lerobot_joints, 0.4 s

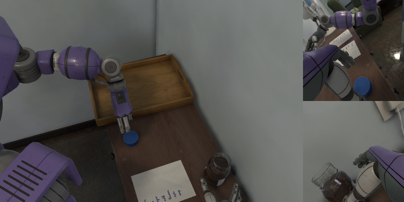R joints 25 9 68 108 56 -57 32, 385 -569 109, 91 25 -34, 26 -96 0, 94, tips 15 -8 124, 21 101 125, 4 102 125, -13 102 122. L joints 116 -1 -95 63 -54 73 105, 450 -151 131, 0 1 -100, 68 73 1, 82, tips 15 1 124, 24 -95 126, 6 -95 125, -10 -40 66. Torso joints 407. Camera 36 -485 933, 55 27 -79, 44 -90 0
{"right_j1.pos": 24.6, "right_j2.pos": 9.1, "right_j3.pos": 67.7, "right_j4.pos": 108.2, "right_j5.pos": 56.2, "right_j6.pos": -57.3, "right_j7.pos": 32.4, "right_grip.pos": 98, "right_thumb_x.pos": 15.1, "right_thumb_y.pos": -8.0, "right_thumb_z.pos": 124.2, "right_index_x.pos": 21.1, "right_index_y.pos": 101.3, "right_index_z.pos": 125.5, "right_middle_x.pos": 4.0, "right_middle_y.pos": 101.7, "right_middle_z.pos": 125.3, "right_ring_x.pos": -12.5, "right_ring_y.pos": 102.4, "right_ring_z.pos": 121.7, "left_j1.pos": 115.8, "left_j2.pos": -1.0, "left_j3.pos": -95.0, "left_j4.pos": 63.2, "left_j5.pos": -54.3, "left_j6.pos": 73.4, "left_j7.pos": 104.6, "left_grip.pos": 85, "left_thumb_x.pos": 15.3, "left_thumb_y.pos": 1.4, "left_thumb_z.pos": 124.2, "left_index_x.pos": 23.8, "left_index_y.pos": -95.3, "left_index_z.pos": 125.5, "left_middle_x.pos": 6.1, "left_middle_y.pos": -95.2, "left_middle_z.pos": 125.3, "left_ring_x.pos": -9.7, "left_ring_y.pos": -40.2, "left_ring_z.pos": 66.2, "t1.pos": 407.0}

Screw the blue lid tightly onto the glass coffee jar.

{"right_j1.pos": 24.6, "right_j2.pos": 9.0, "right_j3.pos": 67.8, "right_j4.pos": 108.4, "right_j5.pos": 56.5, "right_j6.pos": -57.1, "right_j7.pos": 32.1, "right_grip.pos": 98, "right_thumb_x.pos": 15.0, "right_thumb_y.pos": -8.0, "right_thumb_z.pos": 124.2, "right_index_x.pos": 21.1, "right_index_y.pos": 100.8, "right_index_z.pos": 125.9, "right_middle_x.pos": 3.9, "right_middle_y.pos": 102.4, "right_middle_z.pos": 125.8, "right_ring_x.pos": -12.6, "right_ring_y.pos": 102.6, "right_ring_z.pos": 121.6, "left_j1.pos": 116.5, "left_j2.pos": 1.3, "left_j3.pos": -102.1, "left_j4.pos": 74.5, "left_j5.pos": -62.2, "left_j6.pos": 49.1, "left_j7.pos": 133.8, "left_grip.pos": 85, "left_thumb_x.pos": 15.3, "left_thumb_y.pos": 1.5, "left_thumb_z.pos": 124.2, "left_index_x.pos": 23.9, "left_index_y.pos": -94.6, "left_index_z.pos": 125.5, "left_middle_x.pos": 6.1, "left_middle_y.pos": -95.4, "left_middle_z.pos": 125.3, "left_ring_x.pos": -9.7, "left_ring_y.pos": -40.2, "left_ring_z.pos": 65.6, "t1.pos": 406.9}
